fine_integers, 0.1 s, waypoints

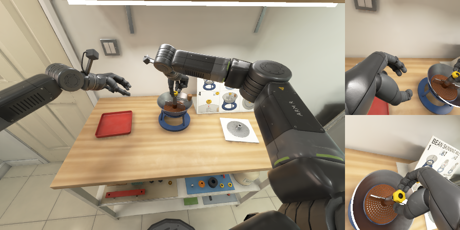R 595 -231 197, 1 0 -100, 64 -77 0, 32, tips 15 23 124, 23 70 126, 6 70 125, -10 40 66, -22 39 59. L 614 -10 243, -6 -70 -71, -100 9 0, 40, tips 15 -19 124, 24 -74 125, 7 -75 125, -10 -41 66, -21 -39 60. Base. Head -20 41. Camera 86 -29 548, 69 -26 -68, -34 -94 1
59466,-23125,19710,-29561,-10604,-113,3202,1528,2310,12426,2349,7000,12577,607,7023,12546,-981,3998,6599,-2160,3932,5907,61427,-991,24296,16690,-18302,6885,4034,1531,-1919,12427,2371,-7447,12549,654,-7460,12522,-985,-4075,6624,-2145,-3914,6006,0,0,0,-3464,7192

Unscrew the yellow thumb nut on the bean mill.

59407,-23092,19664,-31426,-1022,88,2157,1528,2809,12426,2350,6299,12579,607,6573,12546,-987,4026,6554,-2129,3935,5882,61421,-947,24314,16676,-18423,6975,3977,1527,-1869,12433,2378,-7417,12556,678,-7486,12537,-998,-3995,6660,-2082,-3907,6045,-94,-42,-2,-3486,7155
